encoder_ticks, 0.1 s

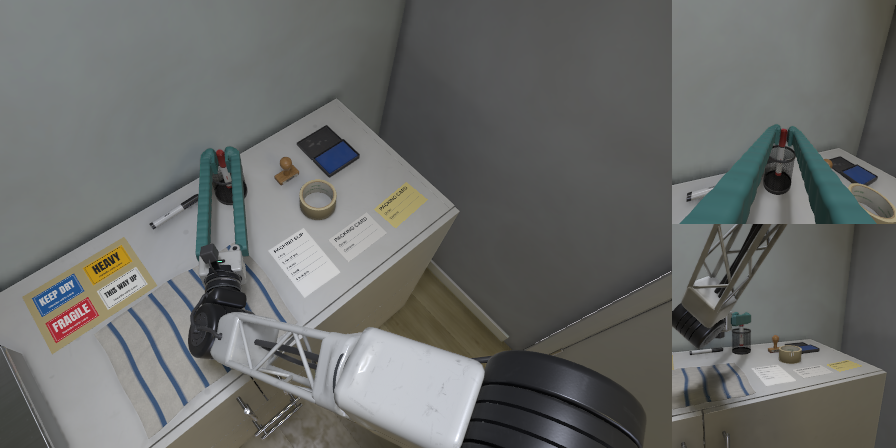R joints -22 29 106 -113 59 -41, 1132 88 152, 85 -51 -13, -51 -86 1, 18. Torso joints 179. Camera 539 303 935, 34 -35 -87, -64 -76 5
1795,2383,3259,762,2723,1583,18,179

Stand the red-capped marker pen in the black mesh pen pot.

1796,2392,3266,757,2724,1598,10,179
